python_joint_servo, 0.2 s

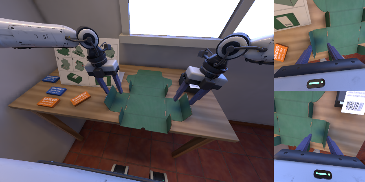R joints 117 44 -117 105 -68 71 -126, 450 -177 888, 0 15 -99, -2 -99 -15, 70. L joints 117 44 -117 103 -67 71 -130, 459 179 890, 0 -16 -99, -2 -99 16, 69. Torso joints 276. Base. Head 8 47. Camera 149 11 1245, 68 10 -73, 14 -99 0
right.servo_j([2.039, 0.773, -2.039, 1.831, -1.189, 1.247, -2.195])
right.gripper.move(0.070)
left.servo_j([2.037, 0.768, -2.044, 1.795, -1.172, 1.246, -2.269])
left.gripper.move(0.069)
torso.move(0.276)
base.move(0.000, 0.000, 0.000)
head.move(0.141, 0.820)

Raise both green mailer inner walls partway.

right.servo_j([2.020, 0.893, -2.062, 1.840, -1.218, 1.244, -2.300])
left.servo_j([2.013, 0.877, -2.058, 1.793, -1.200, 1.252, -2.368])
